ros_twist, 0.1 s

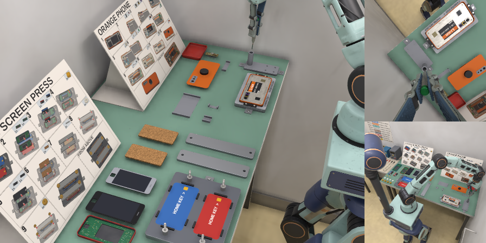R 413 -452 151, 0 0 -100, 39 92 0, 11. Base. Camera 177 984 933, 25 -72 -64, -94 -34 2

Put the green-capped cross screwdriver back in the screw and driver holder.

twist: {linear: {x: 0.009, y: -0.023, z: -0.049}, angular: {x: 0.04, y: 0.03, z: 1.37}}
gripper: {position: 0.000}
cmd_vel: {linear: {x: 0.000, y: 0.000}, angular: {z: 0.00}}
